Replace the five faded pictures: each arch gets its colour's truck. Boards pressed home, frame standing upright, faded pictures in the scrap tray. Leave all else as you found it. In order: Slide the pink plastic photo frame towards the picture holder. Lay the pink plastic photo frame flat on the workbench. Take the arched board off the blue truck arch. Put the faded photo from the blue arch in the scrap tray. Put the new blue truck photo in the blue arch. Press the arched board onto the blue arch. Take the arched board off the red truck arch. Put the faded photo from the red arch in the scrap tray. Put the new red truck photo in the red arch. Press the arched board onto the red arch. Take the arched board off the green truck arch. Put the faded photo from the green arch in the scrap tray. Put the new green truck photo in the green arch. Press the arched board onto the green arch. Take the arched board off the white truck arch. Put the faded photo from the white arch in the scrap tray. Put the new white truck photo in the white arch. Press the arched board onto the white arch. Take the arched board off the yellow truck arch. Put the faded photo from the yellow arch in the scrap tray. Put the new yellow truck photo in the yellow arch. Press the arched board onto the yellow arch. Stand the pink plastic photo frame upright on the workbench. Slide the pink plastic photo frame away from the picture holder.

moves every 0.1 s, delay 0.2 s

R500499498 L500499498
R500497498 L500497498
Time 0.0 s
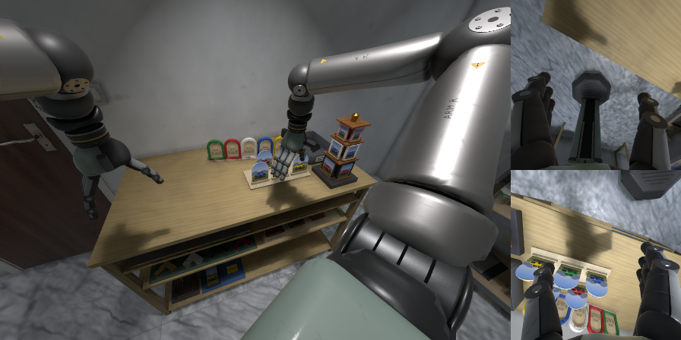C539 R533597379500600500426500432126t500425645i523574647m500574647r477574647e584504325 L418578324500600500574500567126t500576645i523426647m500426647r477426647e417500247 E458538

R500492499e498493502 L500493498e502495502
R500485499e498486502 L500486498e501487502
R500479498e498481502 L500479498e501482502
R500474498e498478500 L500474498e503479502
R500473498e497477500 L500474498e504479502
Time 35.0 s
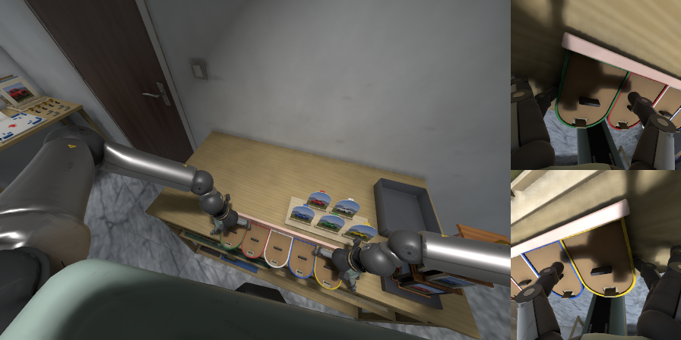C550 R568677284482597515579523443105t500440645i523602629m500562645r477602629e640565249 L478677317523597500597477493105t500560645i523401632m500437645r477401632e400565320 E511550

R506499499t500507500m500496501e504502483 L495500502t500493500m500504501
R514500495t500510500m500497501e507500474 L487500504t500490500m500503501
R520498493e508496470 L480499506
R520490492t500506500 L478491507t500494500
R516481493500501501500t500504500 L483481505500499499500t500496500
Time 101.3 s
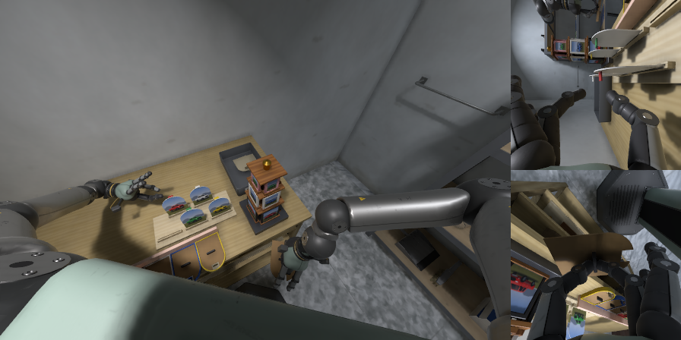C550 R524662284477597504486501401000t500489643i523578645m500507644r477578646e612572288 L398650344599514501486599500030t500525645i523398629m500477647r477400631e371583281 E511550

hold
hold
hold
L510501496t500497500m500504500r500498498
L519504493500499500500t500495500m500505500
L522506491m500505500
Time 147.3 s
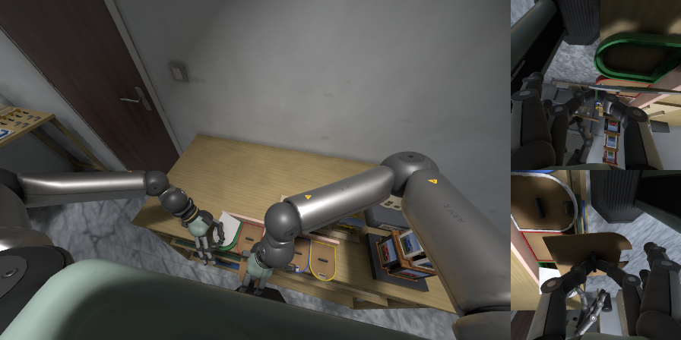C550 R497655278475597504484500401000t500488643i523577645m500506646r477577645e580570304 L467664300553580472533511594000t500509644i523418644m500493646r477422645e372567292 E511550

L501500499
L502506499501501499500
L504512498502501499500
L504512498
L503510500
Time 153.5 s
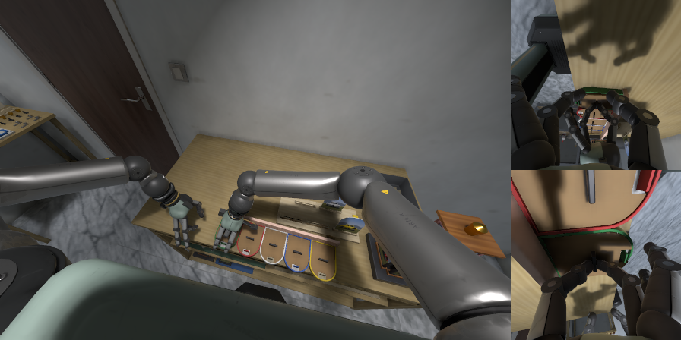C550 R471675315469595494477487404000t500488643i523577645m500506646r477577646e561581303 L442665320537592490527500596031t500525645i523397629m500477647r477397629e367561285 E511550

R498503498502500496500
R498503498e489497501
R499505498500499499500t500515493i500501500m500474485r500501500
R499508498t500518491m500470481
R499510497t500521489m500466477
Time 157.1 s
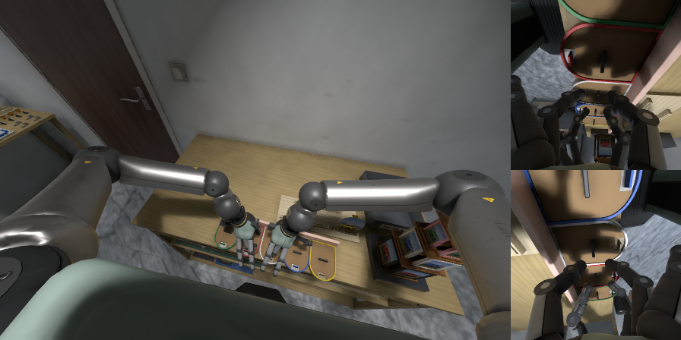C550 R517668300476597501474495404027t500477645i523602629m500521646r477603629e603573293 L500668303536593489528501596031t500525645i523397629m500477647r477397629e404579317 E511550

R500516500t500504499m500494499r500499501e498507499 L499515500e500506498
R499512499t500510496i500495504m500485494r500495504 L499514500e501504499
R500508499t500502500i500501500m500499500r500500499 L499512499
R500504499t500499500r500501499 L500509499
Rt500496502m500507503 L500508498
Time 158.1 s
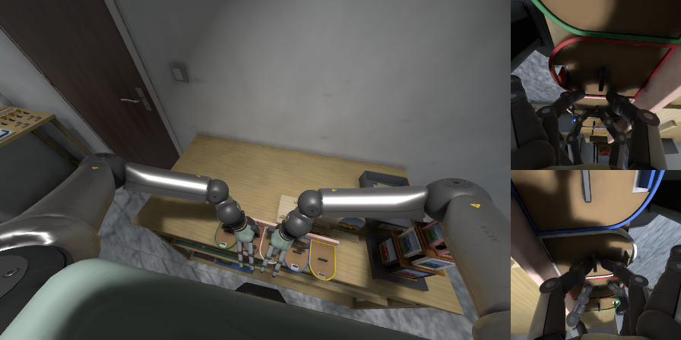C550 R517677301475597502474496404012t500486643i523603629m500515647r477603629e603578293 L500677304537593491527499596031t500525644i523398629m500476646r477398630e405583317 E511550

R501501500t500501502m500495500 L498507495t500504502i500496496m500491503r500496496
R501500499t500502502 Lt500506503
Rt500502501m500495500 Lt500508504
Rt500503501m500495500 Lt500507504m500491503
Rt500499500m500495500 Lt500507504m500491503
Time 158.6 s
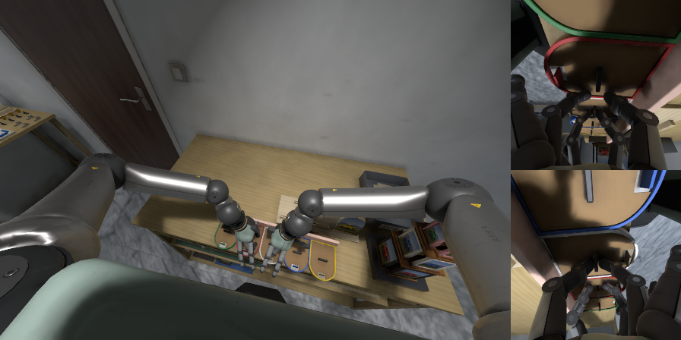C550 R517676301475597503473496404006t500488645i523603629m500512647r477603629e603578292 L500677305537593492527498596020t500522643i523399630m500484644r477399630e404583316 E511550

Rt500501500m500497499 Lm500491502
R500500500500500500500t500514493i500497503m500479488r500497503 L500500500500500500500t500507503m500490502r500500501
Rt500526486i500494505m500464475r500494505 Lm500491503
Rt500531480m500457465 Lt500506502m500493502
Ri500494505r500494505 L501501499r500501500
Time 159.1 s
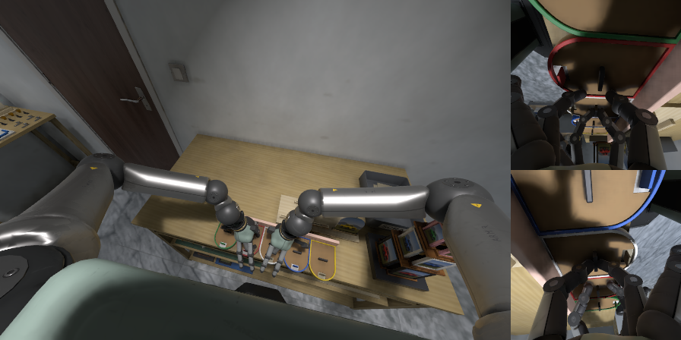C550 R517676301475597503473496404001t500490644i523602630m500508646r477602630e603577292 L500677305537592493527497596031t500525646i523398629m500477646r477397628e404583316 E511550

Ri500494505m500457466r500494505 Lt500504501
R501498499t500526484i500493505m500460470r500493505
R501496498t500522487i500493505m500464475r500493505 Lt500503500r500496497
R500494498t500525485m500460471r500495504 Lm500496501r500496496
R500493498t500527483i500495503m500459468r500494504 Lt500502500
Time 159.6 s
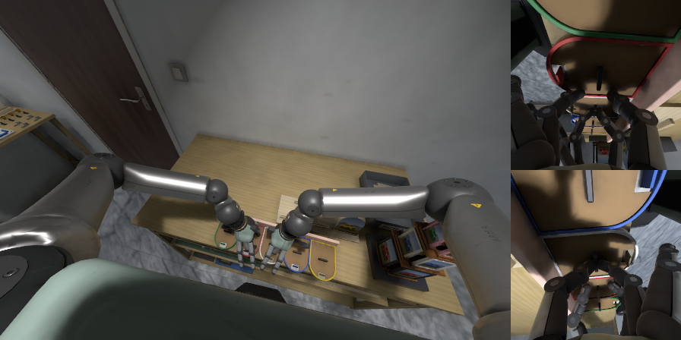C550 R517676301475597503473496404000t500491644i523592638m500508646r477592638e603578292 L500677305537592492527497596033t500526646i523398629m500476647r477401633e404583316 E511550

R500494499t500522488i500495503m500465477r500495503 Lm500497502r500499499
R500493499t500516492i500494503m500472484r500497502 Lt500500499
R501492499t500512494i500495503m500477488r500502499 Lm500498501
R501491499r500505497 Lt500498499
R500491499t500513494i500497501 Lm500498501
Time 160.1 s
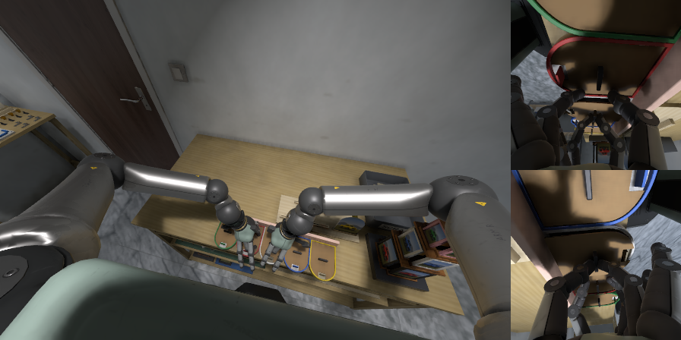C550 R517673301475597503473496404000t500491644i523584643m500508646r477583644e603576292 L500677305537592492527498596034t500528646i523398629m500476647r477397629e404583316 E511550

R500494499i500499500 Lt500498500
Lt500498500
Ri500498501r500501499
Lm500499501
hold
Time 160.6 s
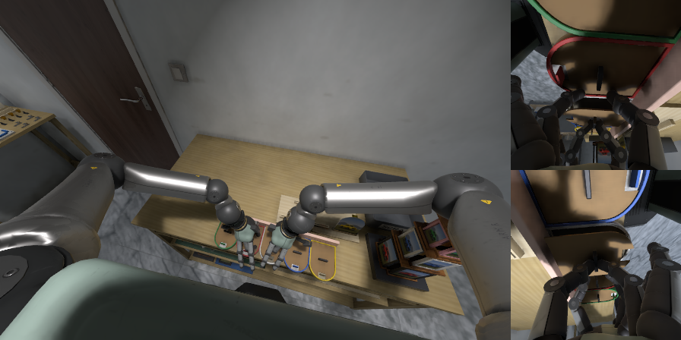C550 R517670301475597503473496404000t500490644i523581644m500508646r477588641e604574293 L500677305537592491527498596032t500525645i523398629m500476647r477398629e404583316 E511550

hold
R500490504 L500493499
R501477512 L500482499m500499501
R506468523 L504481495500500501500m500501500
R513463534t500516492m500474485 L508490488499501502500m500502499
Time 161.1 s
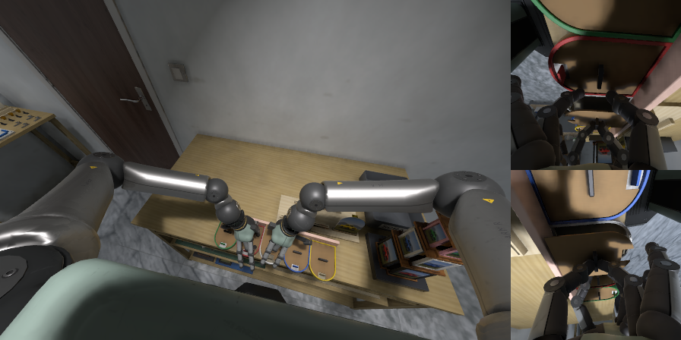C550 R517667302475597503474496404000t500490644i523579645m500508646r477584643e604573293 L500675304537593491527498596032t500525645i523398629m500475648r477398629e404582316 E511550

R523463539t500518490m500472483 L514495483498501503500
R531467538t500514493i500499500m500478488e515471494 L518496479497501504500
R539472534 L520495476497501505500
R545476530 L520495476497501505500
R549481526 L517496479497501504500
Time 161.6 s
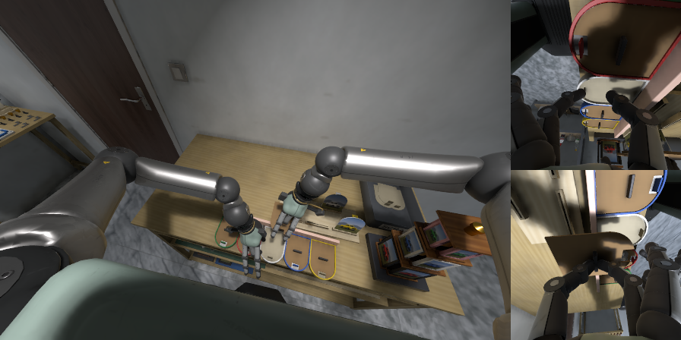C551 R528649321475597503474496404000t500490644i523578645m500508646r477584643e609559292 L506670296532594488529503596031t500525645i523398629m500477647r477398629e412581320 E511550

R553483524501501500500 L514496482498501502500
R554487520 L508497489499501501500
R555490517 L502499495
R555493514e515491483
R556495512e514491484
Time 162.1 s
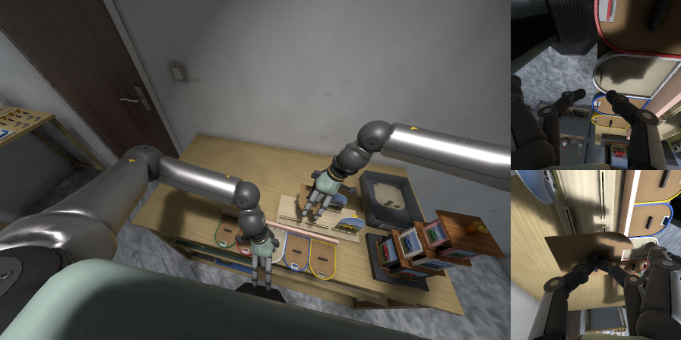C550 R556640335475597503473496404000t500490644i523578645m500508646r477584643e622551281 L513668288527595484530508595031t500525645i523398629m500477647r477398629e426583324 E511550

R557496509501500499500
R558498507
R558499506
R558500504
R559501502501501500500
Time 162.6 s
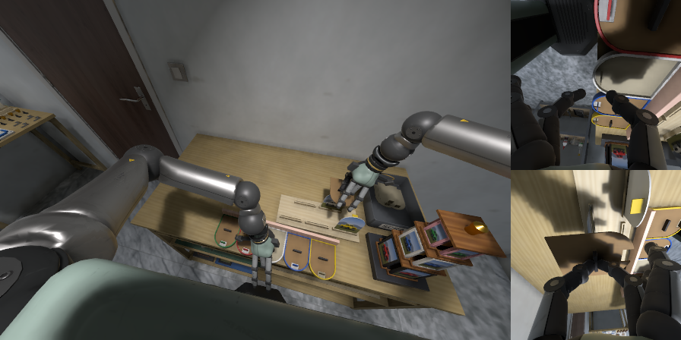C550 R588637341475597504473497404000t500490644i523578645m500508646r477584643e630547271 L513668288527595484530508595031t500525645i523398629m500477647r477398629e426583324 E511550

R558502500e503497495
R559504497
R557504496501500499500t500516492m500474485
R558506493t500514494i500499500m500477488
R556505491
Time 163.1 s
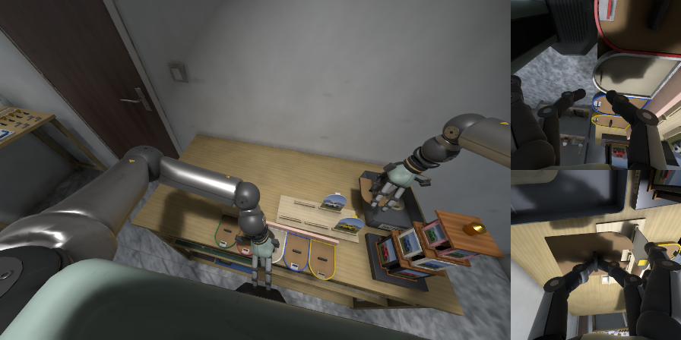C550 R621640342475597505473498404000t500490644i523578645m500508646r477584643e632547267 L513669288527595483530508595031t500525645i523398629m500477647r477398629e426584324 E511550

R557507487
R554508485501500499500t500515493m500476487
R553509480t500514493i500501500m500477487
R551510475501501499500t500515493m500476487
R547511468t500514493m500477487
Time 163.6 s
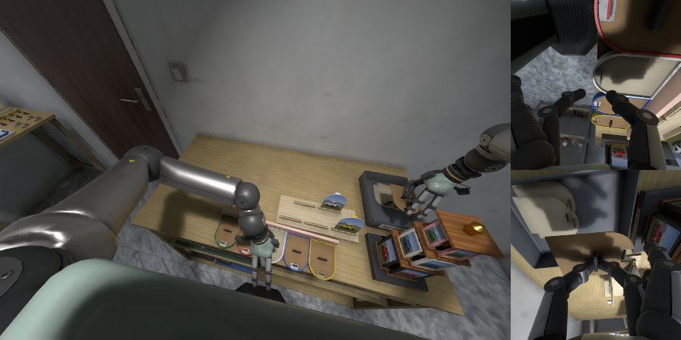C551 R652645335475597506473499404000t500490644i523577645m500508646r477584643e630550270 L512669288527595483530508595031t500525645i523398629m500477647r477398629e425584324 E511550

R541511461
R530510459
R517508461
R506505474
hold
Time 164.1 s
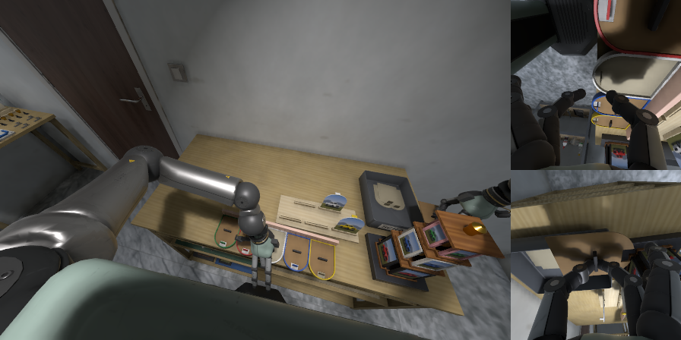C551 R674652317475597507472500404000t500490644i523578645m500508646r477584643e630558270 L512669288527595483530508595031t500525645i523398629m500477647r477398629e425584323 E511550

R497499498500500499500
R497498500
hold
hold
hold
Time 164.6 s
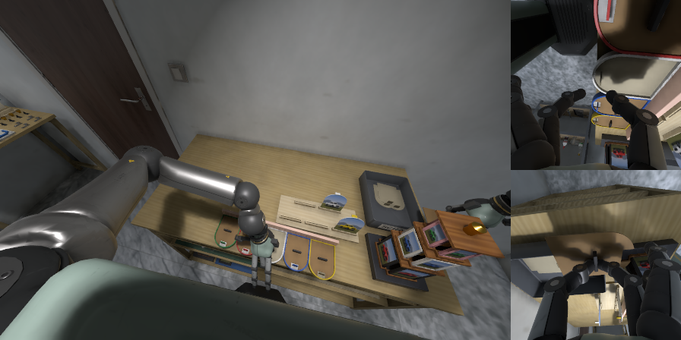C551 R676653313476597507472500404000t500490644i523578645m500508646r477584643e634556263 L512669288527595483530508595031t500525645i523398629m500477647r477398629e425584324 E511550

hold
R496497498 L498499499
hold
hold
hold
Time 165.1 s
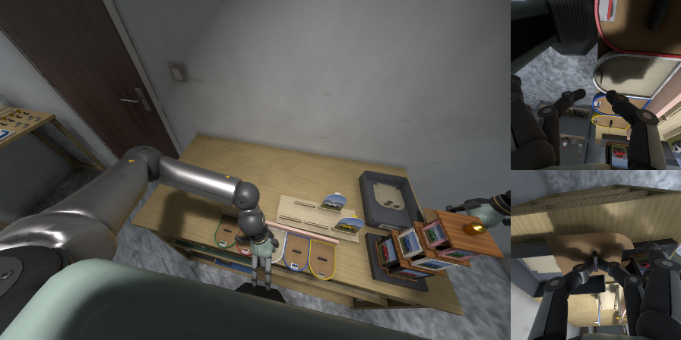C550 R675652312476597507472500404000t500490644i523578645m500508646r477584643e634556263 L512669288527595483530508595031t500525645i523398629m500477647r477398629e425584324 E511550

L499507501t500498500m500502500
L499515502t500495500m500505500
L499516502t500495500m500505500
L499513502t500495500m500505500
L499511501t500495500m500505500
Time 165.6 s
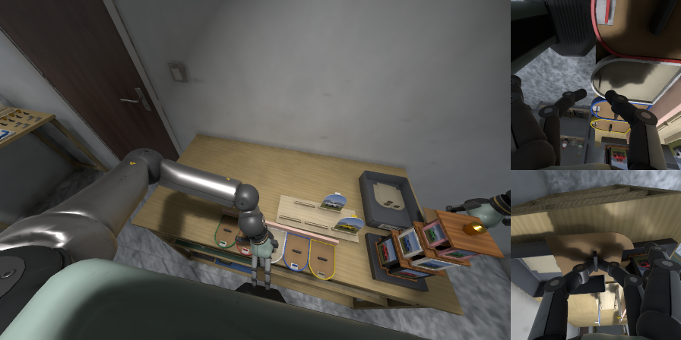C550 R675652312476597507472500404000t500490644i523578645m500508646r477584643e634556263 L512673289527595483530508595026t500522645i523398629m500479647r477398629e425585323 E511550

L499508500t500495500m500505500
L500503499t500495500m500505500
Lt500495500m500501500
Lt500495500
L499500500t500495500
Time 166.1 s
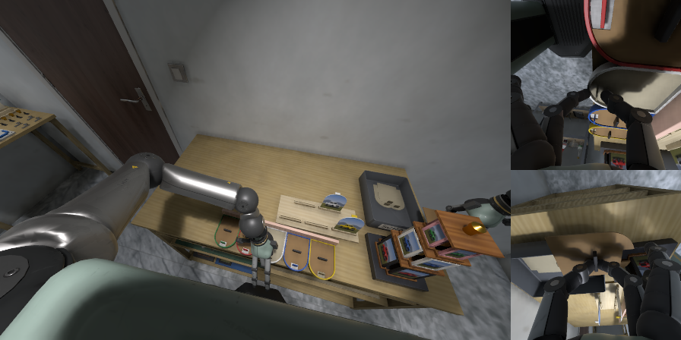C550 R675652312476597507472500404000t500490644i523578645m500508646r477584643e634556263 L512677289527595483530508595014t500516645i523398629m500484647r477398629e425588322 E511550

Lt500495500
Lt500495500
Lt500495500
L499499499t500497499i500500501m500506498
L499496499t500492495i500502502m500516493r500504504
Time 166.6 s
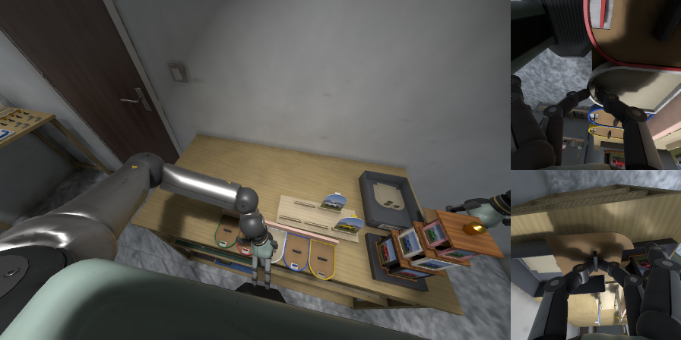C550 R675652312476597507472500404000t500490644i523578645m500508646r477584643e634556263 L512677289527595483530508595009t500510645i523398629m500484647r477398629e425588322 E511550

L499492499t500486492i500505504m500527487r500506505
L499487500t500483489i500506505m500531483r500506505e502490505
L499484499t500484491i500506505m500524487r500506505
L499483499t500483490i500506505m500524487r500506505
L499484499t500483491i500506505r500507505
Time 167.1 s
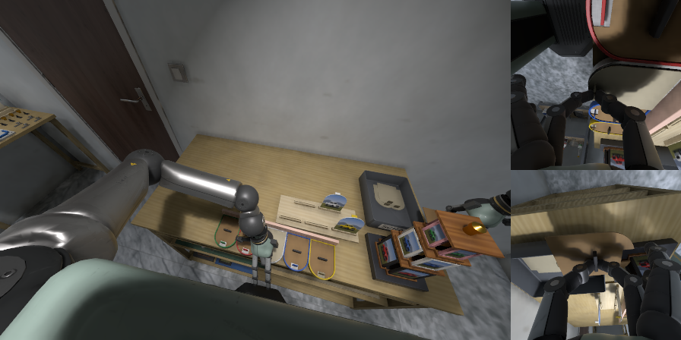C550 R675652312476597507472500404000t500490644i523578645m500508646r477584643e634556263 L512673289527595484530508595000t500506643i523402633m500491644r477403634e425586323 E511550

L499491499i500507505
Li500507504
Li500507504r500504503
Li500507504r500505503
L499497499i500507504
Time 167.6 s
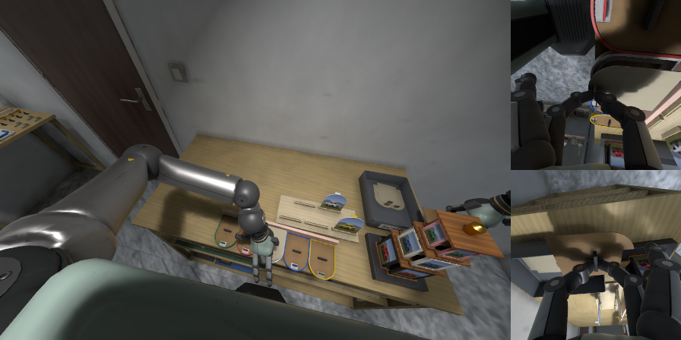C550 R675652312476597507472500404000t500490644i523578645m500508646r477584643e634556263 L512668289527595483530508595000t500506643i523412640m500491644r477411639e425583324 E511550

L498489498i500507503r500501500
L497480500r500501500
L494476514500498500500i500504501r500502501
L491477531500497500500i500502501r500504502
L488482544499494500500
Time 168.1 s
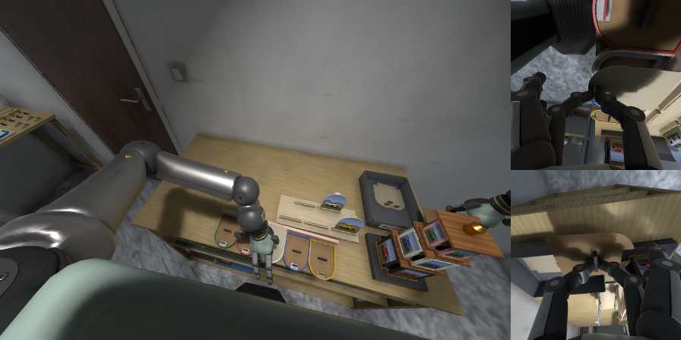C550 R675652312476597507472500404000t500490644i523578645m500508646r477584643e634556263 L512663290527595484530508595000t500506643i523421644m500491644r477415642e425580325 E511550

L486488551499491500500
L486491552499491500500r500503501
L486491554500490500500
L486490553500490500500e490485500
L487490552500491500500r500502501
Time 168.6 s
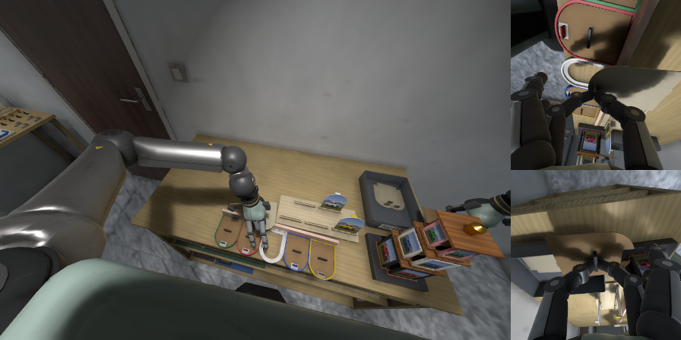C550 R675652312476597507472500404000t500490644i523578645m500508646r477584643e635556263 L506655316529595486517509598000t500506643i523422645m500491644r477420644e414571325 E511550

L487490553500490500500
L486491552499490500500
L486490553499490500500
L487490553500490500500
L487491551500491500500
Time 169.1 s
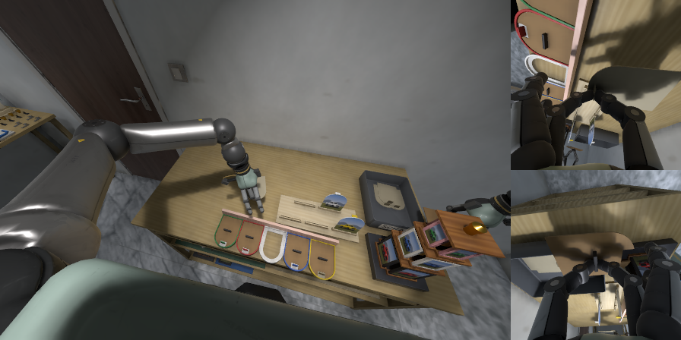C550 R675652312476597507472500404000t500490644i523578645m500508646r477584643e635556263 L499650345531595490498511599000t500506643i523423645m500491644r477422645e410565325 E511550

L487491551500491500500
L487490552500490500500
L487490551500490500500
L487490552500491500500
L487492551500492500500
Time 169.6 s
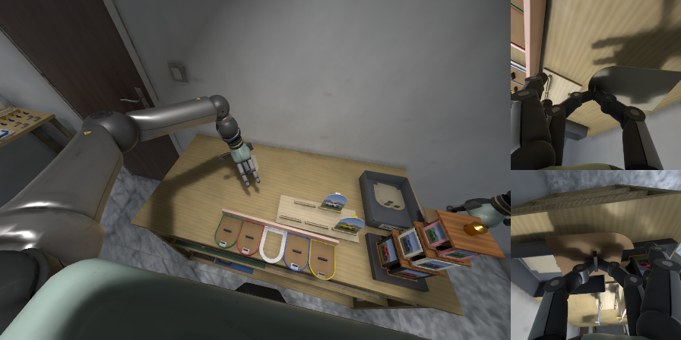C551 R675652312476597507472500404000t500490644i523578645m500508646r477584643e635556262 L492645375532594495480512597000t500506643i523423645m500491644r477422645e416561327 E511550

L489493543
L491494532501498500500
L494495517
R497498498
hold
